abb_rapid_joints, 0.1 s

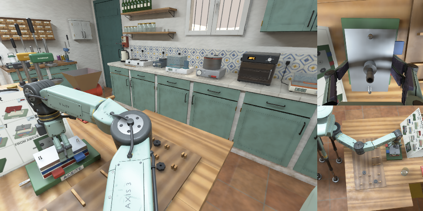R joints 42 110 -89 70 -71 97 111, 826 -52 956, -1 1 -100, -99 -16 0, 100. Torso joints 606. Base. Camera 228 -58 1368, 70 -57 -43, -63 -77 0
MoveAbsJ [42.1,109.7,-89.1,70.4,-71.1,97.3,110.5], vmax, fine, tool0;
g_MoveTo 99.6;
Set_torso [605.6];
Set_base [0.0,0.0,0.0];

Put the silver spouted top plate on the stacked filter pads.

MoveAbsJ [42.3,109.7,-89.1,70.8,-71.0,97.2,110.7], vmax, fine, tool0;
g_MoveTo 112.8;
Set_base [0.0,-0.1,0.0];
